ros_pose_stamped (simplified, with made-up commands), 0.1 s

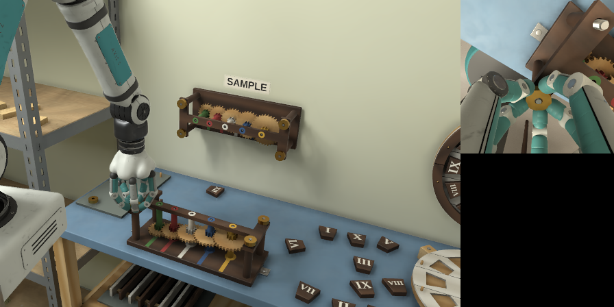R 417 -137 122, 0 0 -100, -57 -82 0, 21, tips 0 -18 146, 18 -8 147, 8 18 146, -7 16 146, -16 -5 146. Base. Camera -422 -462 688, 90 10 -43, 14 -99 6
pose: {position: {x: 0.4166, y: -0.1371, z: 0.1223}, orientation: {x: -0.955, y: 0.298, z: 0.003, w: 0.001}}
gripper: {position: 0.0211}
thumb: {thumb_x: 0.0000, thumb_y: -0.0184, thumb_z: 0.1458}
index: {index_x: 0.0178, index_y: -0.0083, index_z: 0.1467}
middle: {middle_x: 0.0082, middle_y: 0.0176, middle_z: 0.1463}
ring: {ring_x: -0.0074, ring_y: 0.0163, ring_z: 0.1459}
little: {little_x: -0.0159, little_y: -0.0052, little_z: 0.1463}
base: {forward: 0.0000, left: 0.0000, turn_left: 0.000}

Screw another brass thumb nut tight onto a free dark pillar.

pose: {position: {x: 0.4183, y: -0.1381, z: 0.1228}, orientation: {x: -0.952, y: 0.305, z: 0.002, w: 0.001}}
gripper: {position: 0.0065}
thumb: {thumb_x: 0.0010, thumb_y: -0.0054, thumb_z: 0.1388}
index: {index_x: -0.0012, index_y: 0.0017, index_z: 0.1357}
middle: {middle_x: -0.0048, middle_y: 0.0026, middle_z: 0.1353}
ring: {ring_x: -0.0004, ring_y: -0.0027, ring_z: 0.1349}
little: {little_x: 0.0031, little_y: -0.0032, little_z: 0.1353}
base: {forward: 0.0000, left: 0.0001, turn_left: 0.000}
